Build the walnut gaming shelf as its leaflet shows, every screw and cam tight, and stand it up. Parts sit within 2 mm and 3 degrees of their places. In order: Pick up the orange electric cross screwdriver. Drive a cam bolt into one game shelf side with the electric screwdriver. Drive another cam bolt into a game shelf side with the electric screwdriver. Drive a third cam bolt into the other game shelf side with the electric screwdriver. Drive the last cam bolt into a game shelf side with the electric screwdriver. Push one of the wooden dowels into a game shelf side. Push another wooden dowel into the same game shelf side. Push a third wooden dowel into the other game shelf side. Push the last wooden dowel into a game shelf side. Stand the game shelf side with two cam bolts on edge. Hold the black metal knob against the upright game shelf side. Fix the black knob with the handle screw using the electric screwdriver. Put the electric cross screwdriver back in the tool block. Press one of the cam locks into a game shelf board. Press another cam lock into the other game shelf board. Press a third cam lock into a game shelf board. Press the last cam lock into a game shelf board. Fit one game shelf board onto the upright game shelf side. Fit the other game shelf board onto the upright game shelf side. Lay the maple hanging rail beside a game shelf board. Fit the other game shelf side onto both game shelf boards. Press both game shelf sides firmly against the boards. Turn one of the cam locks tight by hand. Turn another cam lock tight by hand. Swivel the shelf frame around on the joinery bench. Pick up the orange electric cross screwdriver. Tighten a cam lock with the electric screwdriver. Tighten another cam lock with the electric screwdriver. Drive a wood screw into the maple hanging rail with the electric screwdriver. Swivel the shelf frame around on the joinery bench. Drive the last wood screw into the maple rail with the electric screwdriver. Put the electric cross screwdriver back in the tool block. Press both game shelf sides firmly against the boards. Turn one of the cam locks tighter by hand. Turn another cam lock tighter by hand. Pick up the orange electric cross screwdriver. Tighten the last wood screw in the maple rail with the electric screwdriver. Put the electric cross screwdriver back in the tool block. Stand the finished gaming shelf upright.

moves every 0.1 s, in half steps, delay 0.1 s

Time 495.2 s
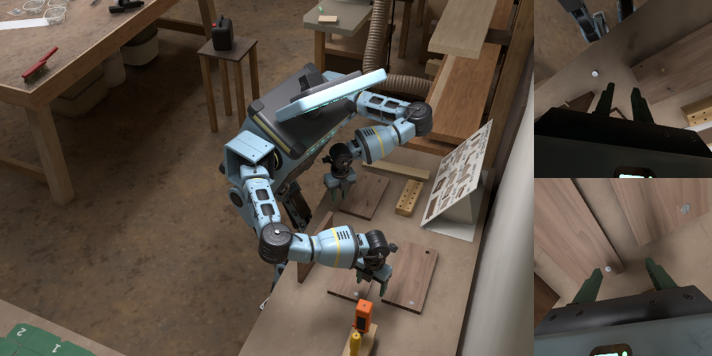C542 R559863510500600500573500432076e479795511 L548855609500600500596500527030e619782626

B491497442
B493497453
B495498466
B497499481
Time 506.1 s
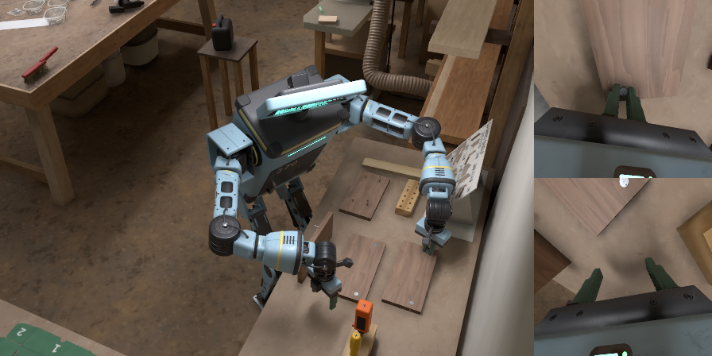C542 R529863504500600500560500420076e454795518 L627874558500600501430499571013e630796632

hold
L498508500
L498508500500502500500
L498510500
L498512500501502502500
L500512502
L500510502501500502500
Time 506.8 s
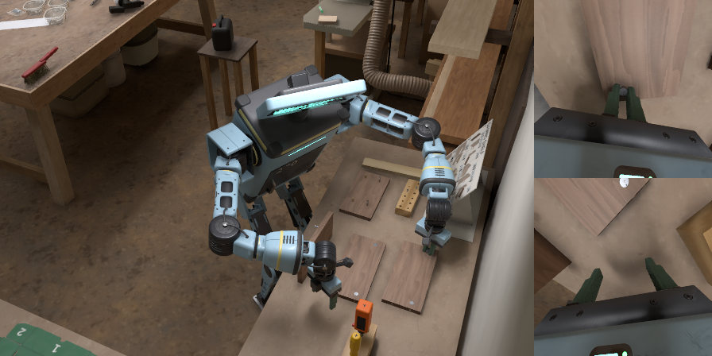C542 R529863504500600500560500420076e454795518 L627875558500600501430499572013e630797632

hold
L498510501502498500500
L500510502
L500508502
L501508502
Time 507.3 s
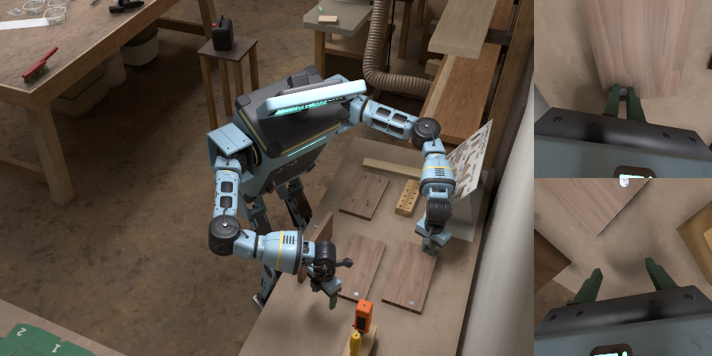C542 R529863504500600500559500420076e454795518 L627875558500600501430499571013e630797632

L500508500
hold
L498508500
L498508501
hold
L497508503
hold
L497508505
L499508506
L501508504
hold
L503508505
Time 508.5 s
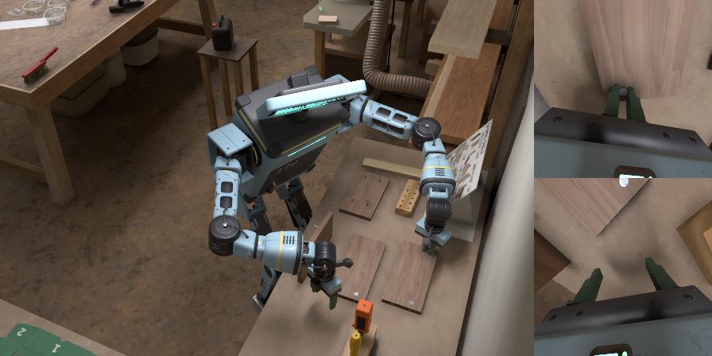C542 R529863504500600500559500420076e454795518 L627875558500600501430499571013e631797632

L503508503
L506508501
hold
L504508499
hold
L503508497
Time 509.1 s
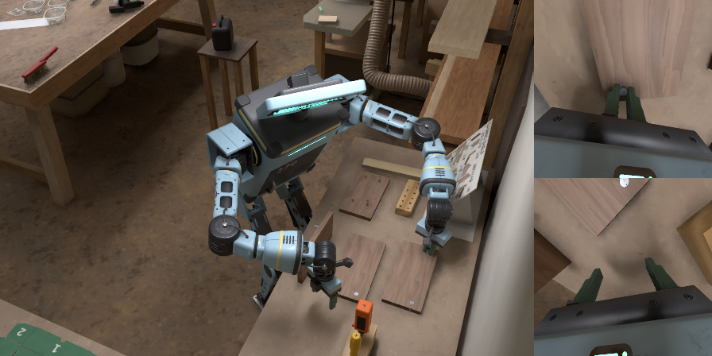C542 R529863504500600500560500420076e454795518 L627875558499600501430499571013e630797632

L501508496
L497508497
hold
L492508498
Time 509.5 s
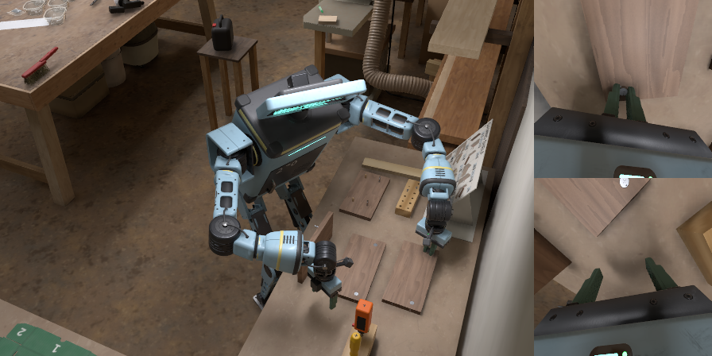C542 R529863504500600500560500420076e454795518 L627875558500600501430499571013e630797631

L490508500
hold
L497506505
L498506508
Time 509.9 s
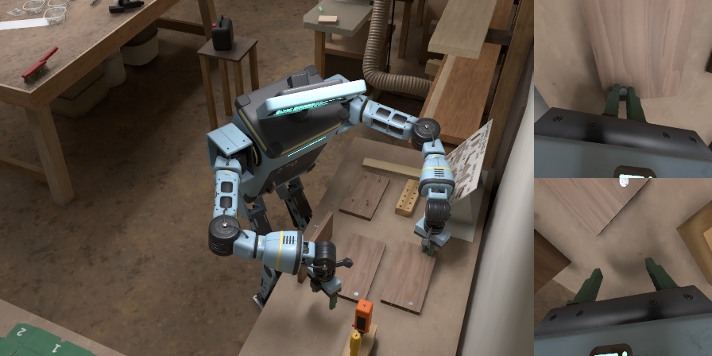C542 R529863504500600500559500420076e454795518 L626874558500600501429499571013e630797632

L502508509
L504508509
L505508512
L505508512
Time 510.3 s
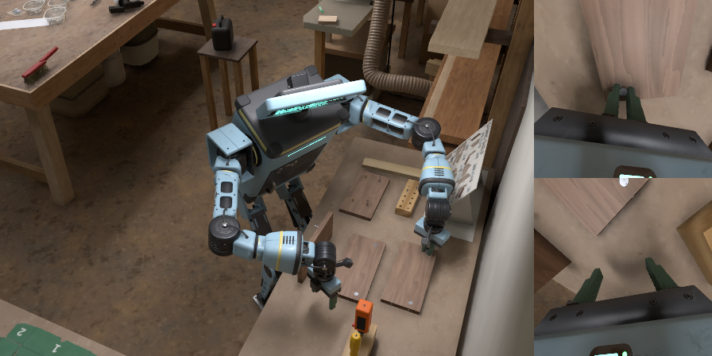C542 R529863504500600500559500420076e454795518 L626874559500600501430499571013e631797632

L506508508
L506508501
L506508500
L507508498
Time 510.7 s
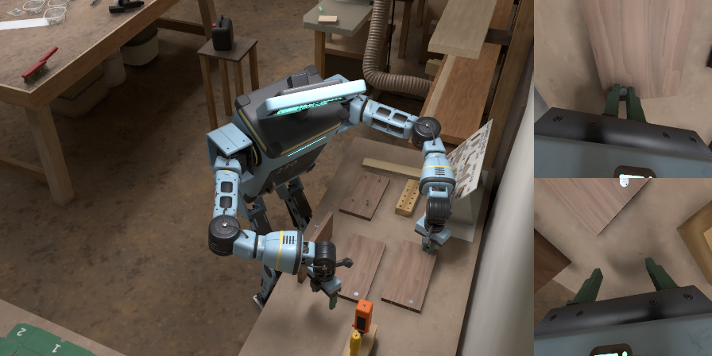C542 R529863504500600500559500420076e454795518 L627874559499600501430499571013e631797633

L507508498
L507508498
L505508495
hold
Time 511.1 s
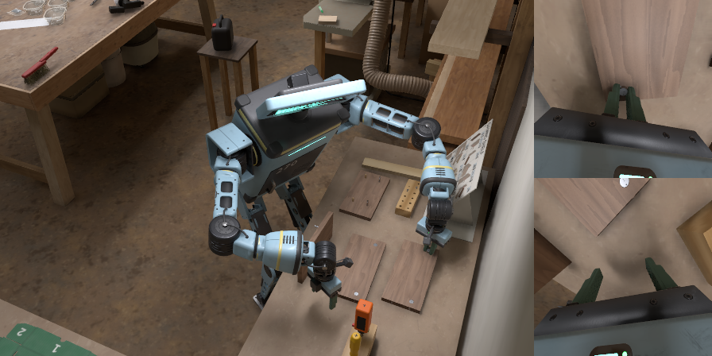C542 R529863504500600500560500420076e454795518 L627874559499600501430499571013e631797633

L501508496
L500508494
hold
L497508495
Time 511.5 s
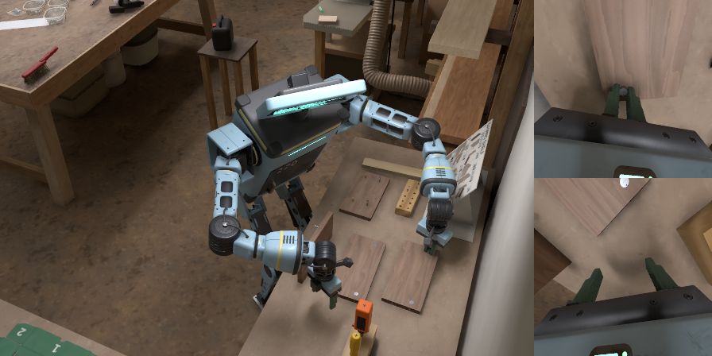C542 R529863504500600500560500420076e454795518 L628874558500600501430499571013e630797632

L495508495
hold
L493508496
hold
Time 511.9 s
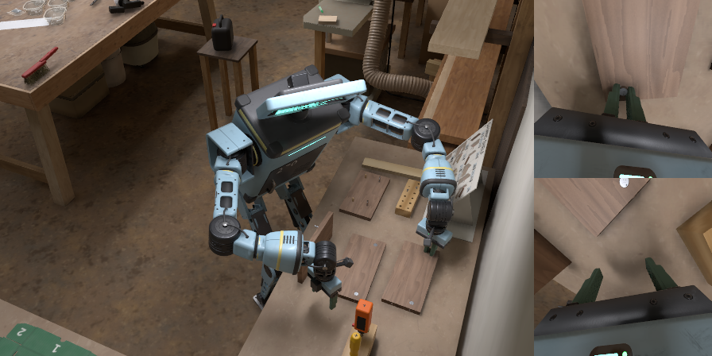C542 R529863504500600500560500420076e454795518 L627874558500600501429499571013e630797631

L492506498
L494508500
L495508503
L493508504
hold
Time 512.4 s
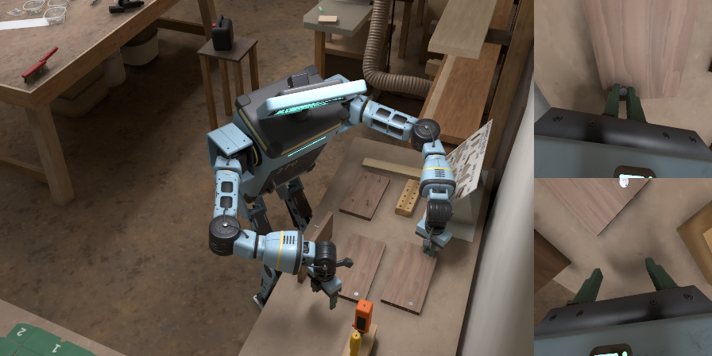C542 R529863504500600500559500420076e454795518 L627875557500600501429499571013e630797631

L492508506
L492508506
hold
L499508506
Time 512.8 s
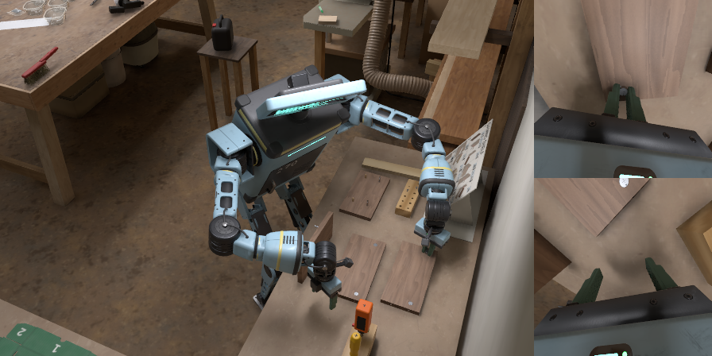C542 R529863504500600500559500420076e454795518 L626875558500600501429499571013e630797632

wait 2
L500508510
hold
L500510510
L500508506
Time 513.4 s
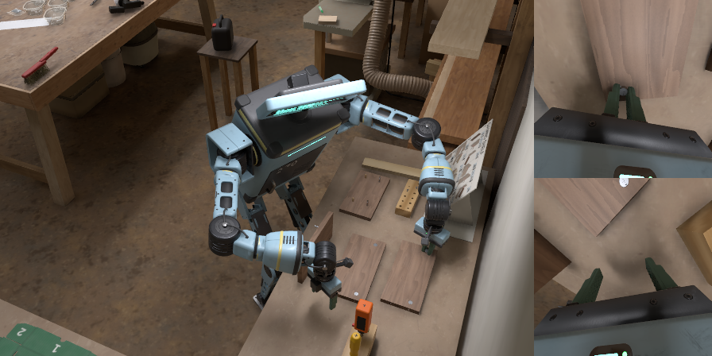C542 R529863504500600500560500420076e454795518 L626874559500600501429499571013e631797632

L503508505
L502508507
L504510507
L506510508
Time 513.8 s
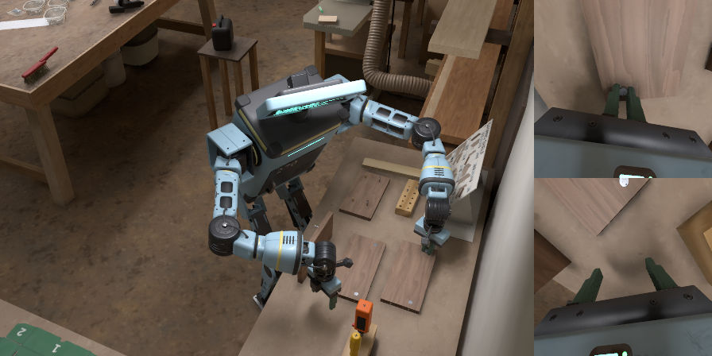C542 R529863504500600500559500420076e454795518 L626874559500600501430499571013e631797633

L508508508
L508510508
L509510506502500500500
L507508504
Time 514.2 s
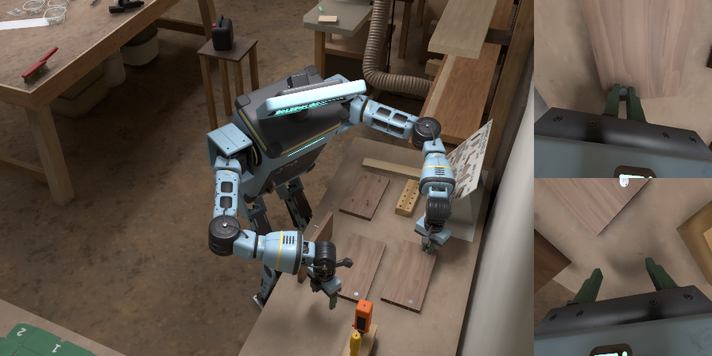C542 R529863504500600500559500420076e454795518 L626874559499600501430499571013e631797633

L510508502
hold
L506510501
L502510500
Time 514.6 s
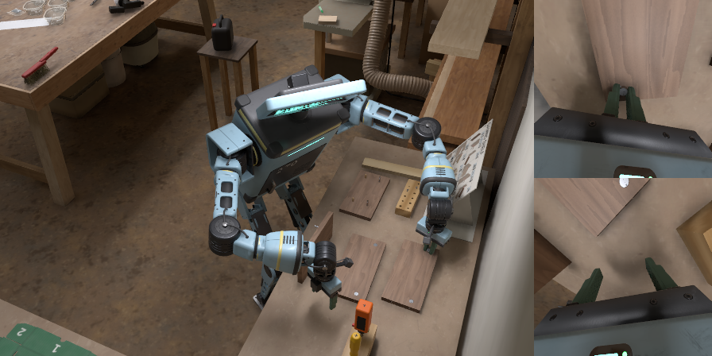C542 R529863504500600500560500420076e454795518 L627874559499600501430499571013e631797633

L502508499
L501508496
L501508494
L501508494
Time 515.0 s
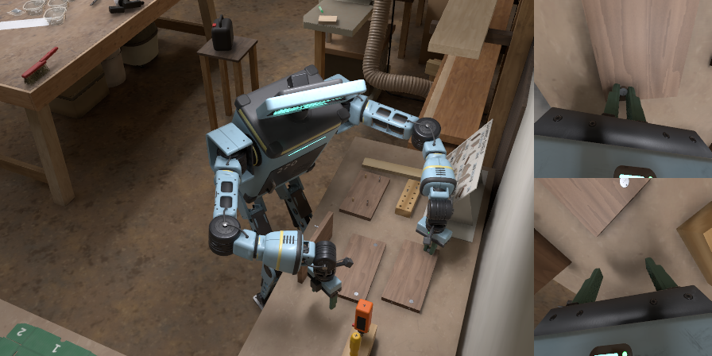C542 R529863504500600500560500420076e454795518 L628874559500600501430499571013e631797633

L500508494
hold
L497508495
L495508495
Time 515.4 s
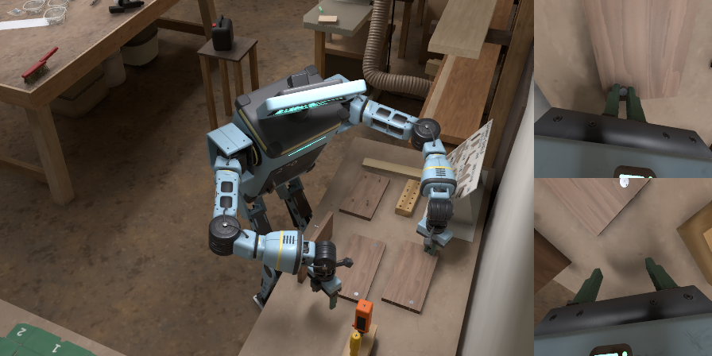C542 R529863504500600500560500420076e454795518 L628874558500600501430499571013e630798632

L495508495
L495508495
L495508497
L492508498
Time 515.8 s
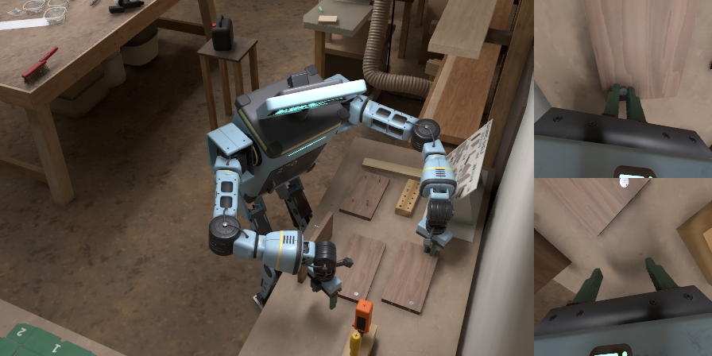C542 R529863504500600500560500420076e454795518 L627874557500600501430499571013e630798631

hold
L492508498
L490508500
L489508501
L491508502
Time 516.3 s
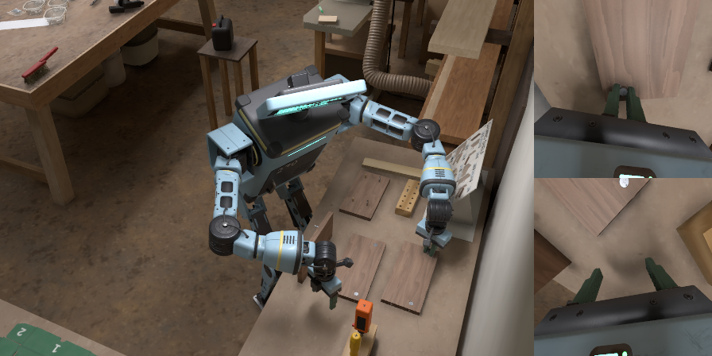C542 R529863504500600500559500420076e454795518 L626875557500600501430499571013e630798631

hold
L497508503
L496508507
hold
L498508508
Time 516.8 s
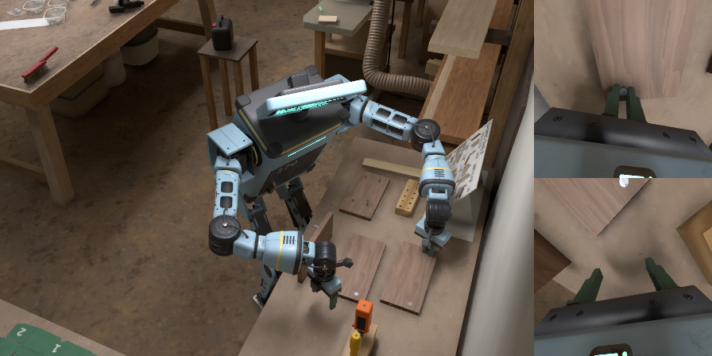C542 R529863504500600500559500420076e454795518 L626874557500600501430499571013e630798631

L498508510
L498508510
L500508508
L500508508
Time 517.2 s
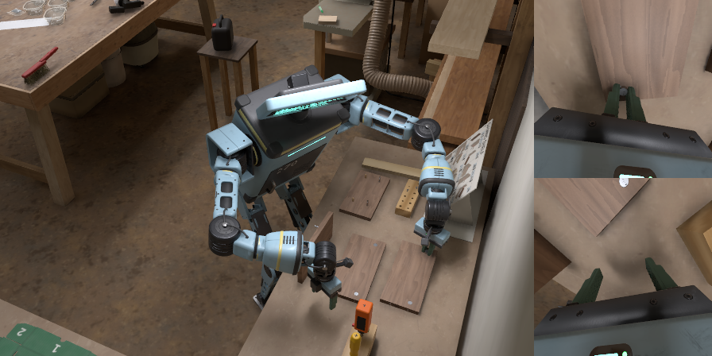C542 R529863504500600500559500420076e454795518 L626874558500600501430499571013e630798632

L502510507
L502510507
L504508507
L508510508
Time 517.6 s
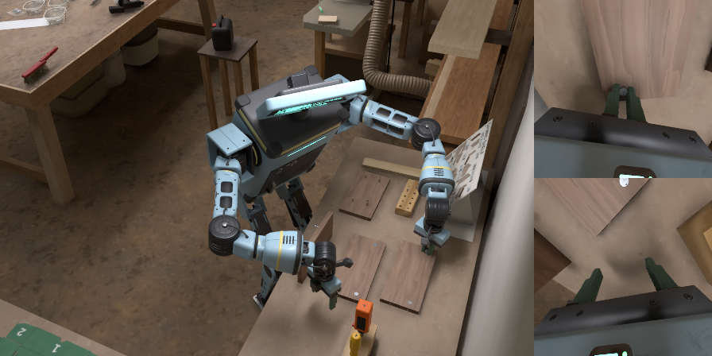C542 R529863504500600500559500420076e454795518 L626874559500600501430499571013e631798633

L508510508
L509508506
hold
L508510502
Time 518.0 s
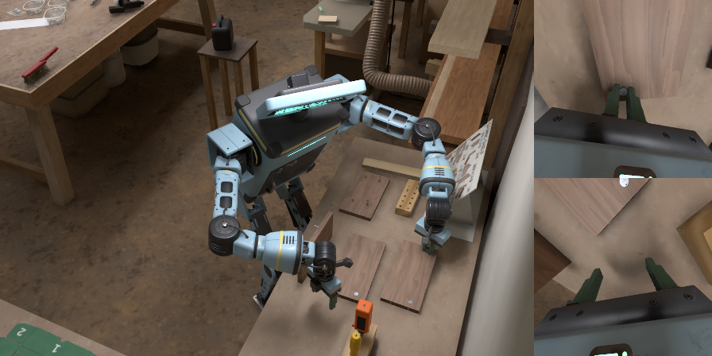C542 R529863504500600500559500420076e454795518 L626874559499600501430499571013e631798633

L508510500
L507508498
L502508499
L500510498502502500500
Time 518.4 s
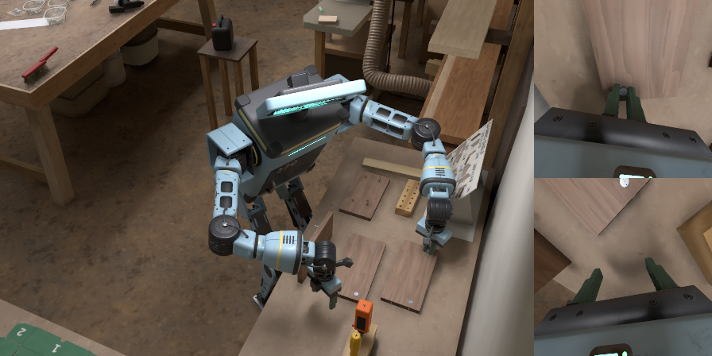C542 R529863504500600500560500420076e454795518 L627874559499600501430499571013e631798633

L499508498500504500500
L497508495500500500500
L495508495502494500500
hold
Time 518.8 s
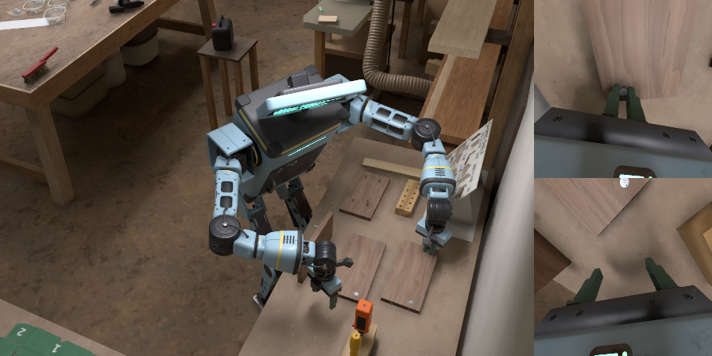C542 R529863504500600500559500420076e454795518 L627874558500600501429499571013e630798632

L498508501502500500500
L497508503501504502500
L499508506501506502500
L498508508502502500500
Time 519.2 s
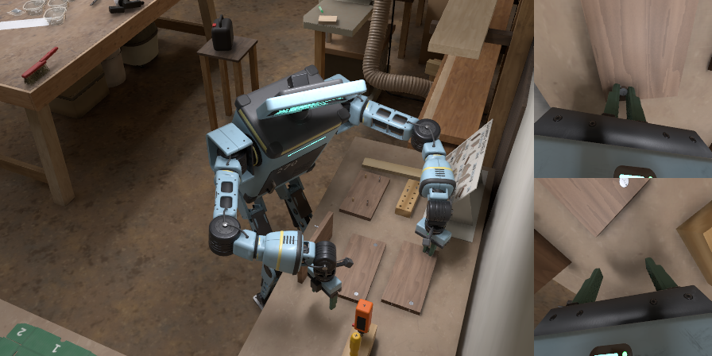C542 R529863504500600500559500420076e454795518 L627875558500600501431499572013e630798632

L498508510502496500500
L498508510502494500500
L500510508502498500500
L501510504502504500500
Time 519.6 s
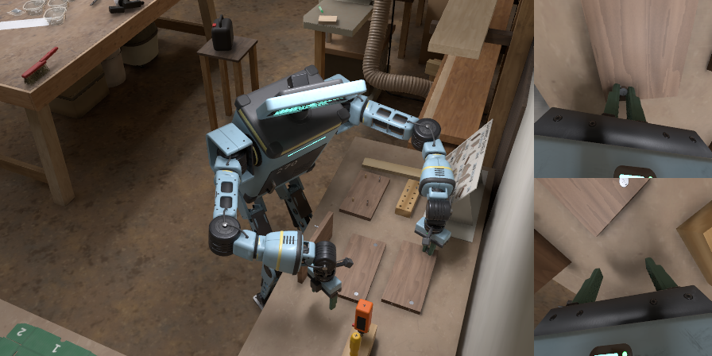C542 R529863504500600500559500420076e454795518 L626874558500600501429499570013e631798633

L503510505502506500500
hold
L505508505502496500500
L507510504502494500500
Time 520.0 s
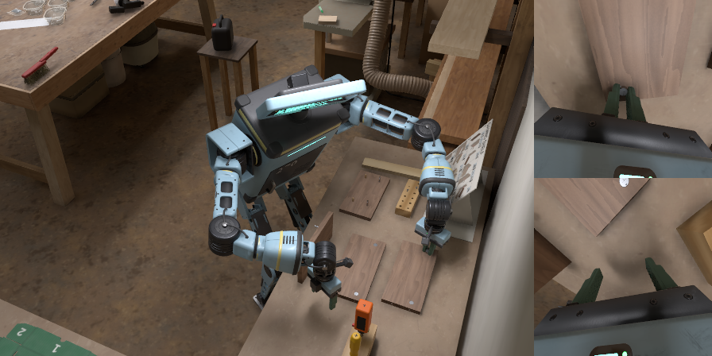C542 R529863504500600500559500420076e454795518 L626874558499600501430499571013e631798633

hold
hold
L505510503502500500500
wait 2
L502502500500500500510
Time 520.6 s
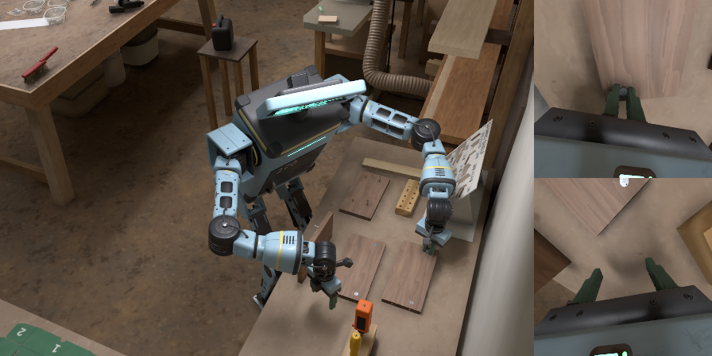C542 R529863504500600500559500420076e454795518 L627874558499600501429499571013e631798633

L502502500500500500509
L500502498
hold
L500500500
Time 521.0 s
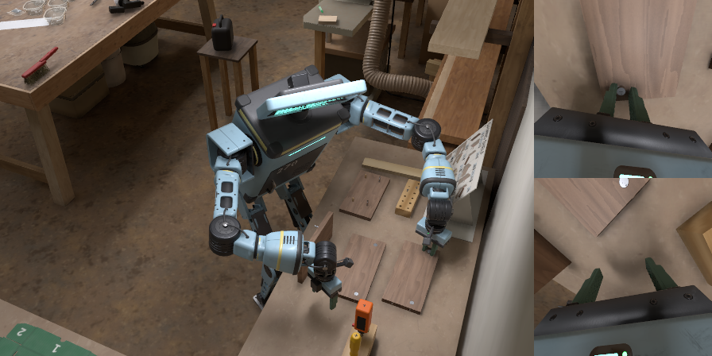C542 R529863504500600500560500420076e454795518 L627874558499600501429499571021e631798633

L500496500500502500500
L500492502
L498486501500502500500
L496482499
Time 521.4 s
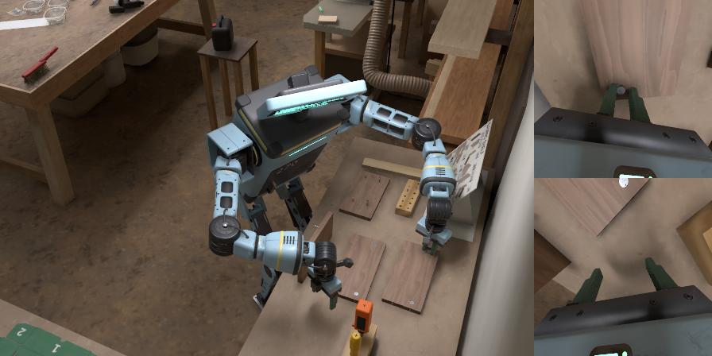C542 R529863504500600500560500420076e454795518 L627873559500600501430499572022e631797633

L498488500
L500496500
hold
L500500500500500500478
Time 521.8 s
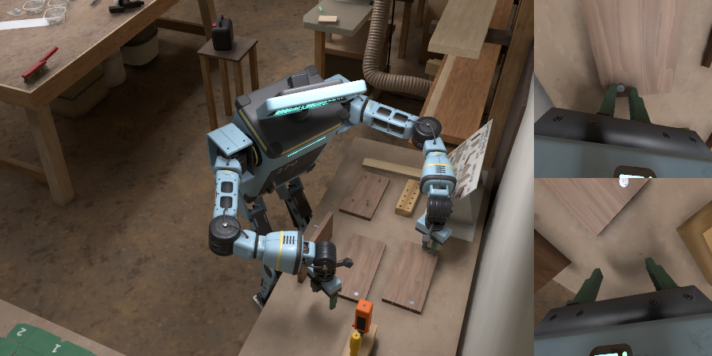C542 R529863504500600500559500420076e454795518 L626871559499600501430499572022e631797633

hold
hold
hold
hold
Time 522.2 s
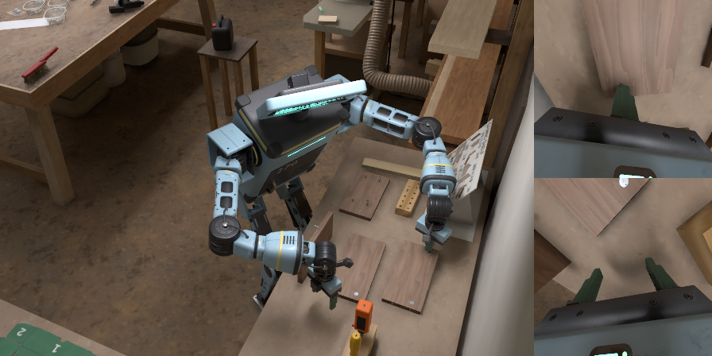C542 R529863504500600500559500420076e454795518 L626871559499600501430499572000e631797633

L500504500
L500508500
L500514500
L500518500
L500520500
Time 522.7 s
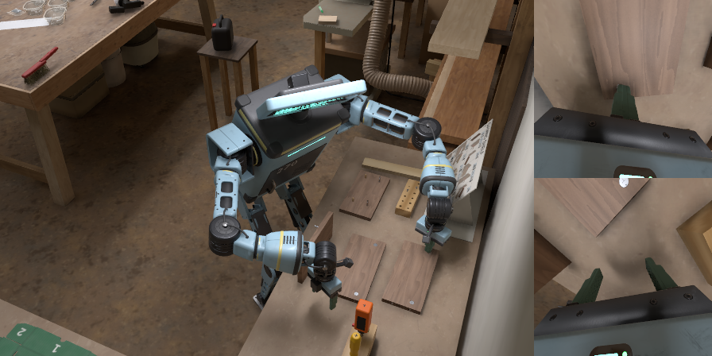C542 R529863504500600500559500420076e454795518 L626873559499600501430499572000e631798633

L500518500
L500516500
L500518500
L500518500500500500500
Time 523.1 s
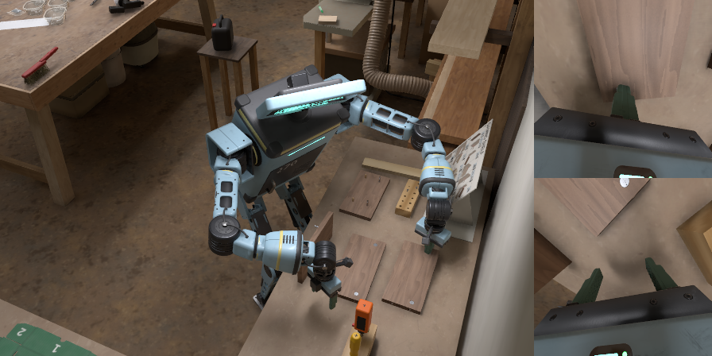C542 R529863504500600500560500420076e454795518 L626875559500600501430499572000e631799633

hold
hold
R513502499498486500460 L500506500
R525502498495472497460 L500492500
R540504498489454493460 L498464500500504500500
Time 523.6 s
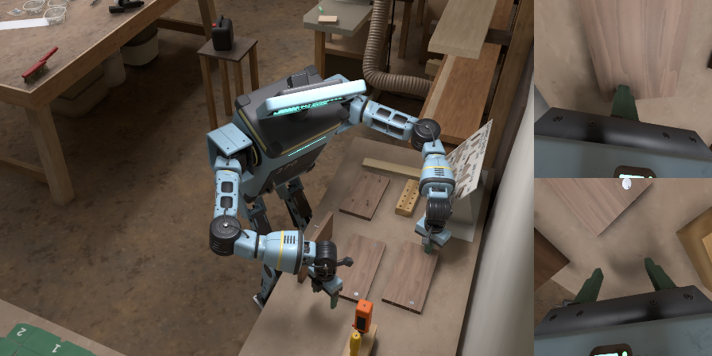C542 R531864504501600498568498426059e456796518 L626874559500600501430499572000e631799633

R548504499485440492460 L496438501500512500500e506464508
R551504500485436492460 L493450504500532500500e506468510
R553506501485434492470 L488478507500554500500e504486507
R555506501486434490500 L484496508500566500500e504496509
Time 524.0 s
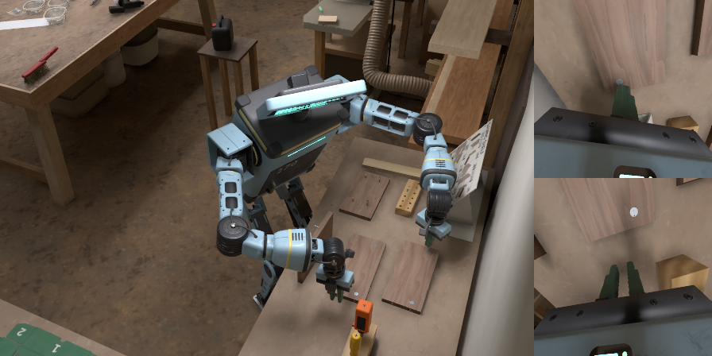C542 R541864503509599491591488460009e460797518 L625865559500600501444500583000e632794634

R555506501486434490500 L484500508500570500500e503498505
R551504500487438493500 L484502508500570500500e503500505
R545504501487444493500 L484502508500570500500e503502505
R534502502491456494500 L484502508500570500500e503500505
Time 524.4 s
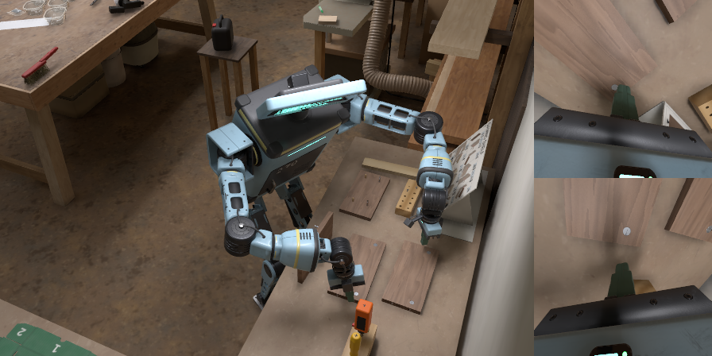C542 R554866504521597488597480514000e467798519 L621865561500600500500500600000e633793636

R522502501495472497500 L484502508502572500500e501500502
R510500500497488497500 L484502508502572500500e501500502
L482500508500570500500e501500502
L484500508500570500500e502500507
